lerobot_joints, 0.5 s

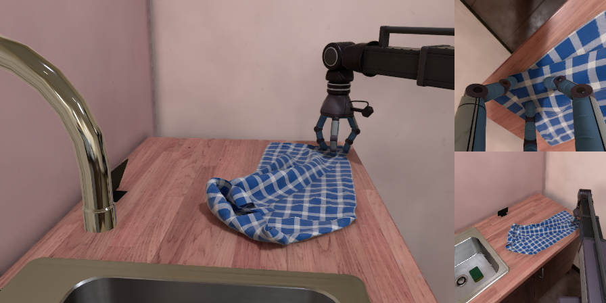R joints 100 134 134 0 -90 -71, -77 -697 17, 0 0 -100, 87 -49 0, 49, tips 0 -33 147, 28 16 146, -28 16 147. Torso joints 693. Camera 896 -37 369, -63 -71 -30, -75 66 -1
{"j1.pos": 100.3, "j2.pos": 134.1, "j3.pos": 134.1, "j4.pos": -0.2, "j5.pos": -90.0, "j6.pos": -71.0, "grip.pos": 35, "thumb_x.pos": 0.0, "thumb_y.pos": -32.6, "thumb_z.pos": 146.6, "index_x.pos": 28.4, "index_y.pos": 16.5, "index_z.pos": 146.4, "middle_x.pos": -28.0, "middle_y.pos": 16.3, "middle_z.pos": 146.6, "t1.pos": 693.2}

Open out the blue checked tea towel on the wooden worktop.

{"j1.pos": 100.3, "j2.pos": 134.2, "j3.pos": 134.2, "j4.pos": -0.2, "j5.pos": -90.0, "j6.pos": -71.0, "grip.pos": 23, "thumb_x.pos": 0.0, "thumb_y.pos": -22.6, "thumb_z.pos": 146.6, "index_x.pos": 21.7, "index_y.pos": 13.1, "index_z.pos": 146.4, "middle_x.pos": -20.6, "middle_y.pos": 11.6, "middle_z.pos": 146.6, "t1.pos": 693.1}
